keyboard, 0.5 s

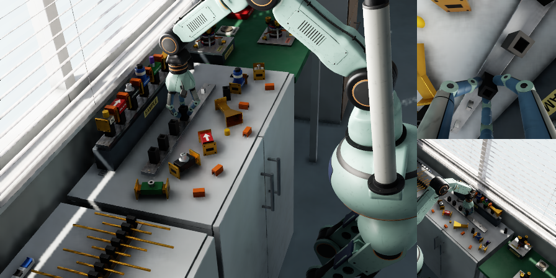R -162 958 1506, 0 100 -1, -94 0 35, 22, tips 0 -17 146, 19 11 146, -16 9 146. Base. Camera 1002, -5 58 81, 100 9 0

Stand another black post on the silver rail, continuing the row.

> f4 x2 thumb 0 -8 3 index 15 6 6 middle -16 5 7
